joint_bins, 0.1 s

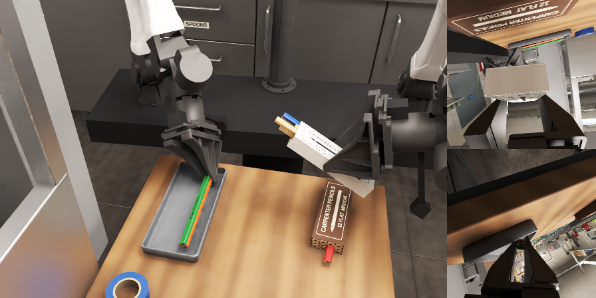R joints 36 -11 158 -18 104 49, 330 -113 20, 75 25 -61, 11 86 49, 13. L joints 9 19 102 64 15 -102, 371 95 123, -18 -95 -26, 97 -21 10, 50. Camera 909 -2 570, -77 -11 -63, -14 99 -1

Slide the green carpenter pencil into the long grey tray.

128 129 128 127 128 128 90 127 130 127 135 121 120 163
